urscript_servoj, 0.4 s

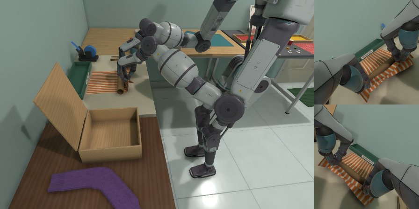R joints 13 23 -12 117 20 -70 12, 592 -195 851, 8 8 -99, 98 18 9, 0, tips 18 49 154, 26 61 154, 6 59 154. L joints 24 13 -38 112 -1 -76 34, 593 -42 851, 8 -8 -99, -98 16 -10, 0, tips 20 -51 153, 26 -63 155, 5 -60 154. Torso joints 552. Base. Camera 555 830 1384, -13 -76 -64, -99 12 6
servoj([0.2204, 0.4092, -0.2020, 2.0400, 0.3506, -1.2180, 0.2144]) # right
rq_move(255) # right
set_thumb([0.018, 0.049, 0.154]) # right
set_index([0.026, 0.061, 0.154]) # right
set_middle([0.006, 0.059, 0.154]) # right
servoj([0.4228, 0.2269, -0.6617, 1.9500, -0.0090, -1.3249, 0.5955]) # left
rq_move(255) # left
set_thumb([0.020, -0.051, 0.153]) # left
set_index([0.026, -0.063, 0.155]) # left
set_middle([0.005, -0.060, 0.154]) # left
set_torso([0.552])
set_base([0.000, 0.000, 0.0000])

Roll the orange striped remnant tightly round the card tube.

servoj([0.3538, 0.3775, -0.2307, 1.8742, 0.3676, -1.1865, 0.1776]) # right
set_thumb([0.024, 0.077, 0.143]) # right
set_index([0.029, 0.043, 0.148]) # right
set_middle([0.007, 0.052, 0.150]) # right
servoj([0.5317, 0.2124, -0.6551, 1.7915, 0.0554, -1.2578, 0.5808]) # left
set_thumb([0.025, -0.077, 0.143]) # left
set_index([0.029, -0.044, 0.147]) # left
set_middle([0.007, -0.053, 0.150]) # left
set_torso([0.551])
set_base([0.000, 0.000, -0.0001])
